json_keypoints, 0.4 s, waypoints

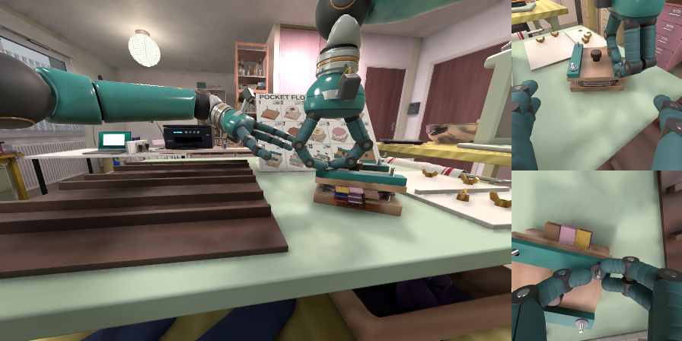R 483 -88 858, -1 0 -100, 4 100 0, 9, tips 0 -14 129, 12 12 131, -12 12 130. L 561 -9 888, -31 -85 -43, -93 37 -7, 126, tips 0 79 143, 12 -77 144, -12 -77 144. Base. Camera 184 9 924, 97 9 -23, 9 -100 0
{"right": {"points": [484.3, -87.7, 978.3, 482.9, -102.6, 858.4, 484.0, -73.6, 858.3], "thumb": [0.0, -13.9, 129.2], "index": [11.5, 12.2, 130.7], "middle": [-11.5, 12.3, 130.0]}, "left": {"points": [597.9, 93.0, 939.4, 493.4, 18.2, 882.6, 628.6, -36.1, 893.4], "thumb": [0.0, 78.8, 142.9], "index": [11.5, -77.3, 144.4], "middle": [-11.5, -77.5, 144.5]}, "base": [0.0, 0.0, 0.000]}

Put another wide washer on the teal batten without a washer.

{"right": {"points": [484.3, -87.6, 978.6, 482.8, -103.7, 858.6, 484.0, -72.3, 858.5], "thumb": [0.0, -15.9, 129.3], "index": [11.5, 14.2, 130.7], "middle": [-11.5, 14.2, 130.1]}, "left": {"points": [597.8, 92.5, 940.0, 493.5, 17.9, 882.9, 628.3, -36.4, 893.5], "thumb": [0.0, 78.7, 142.9], "index": [11.5, -77.7, 144.1], "middle": [-11.5, -77.6, 144.4]}, "base": [0.0, -0.1, 0.000]}
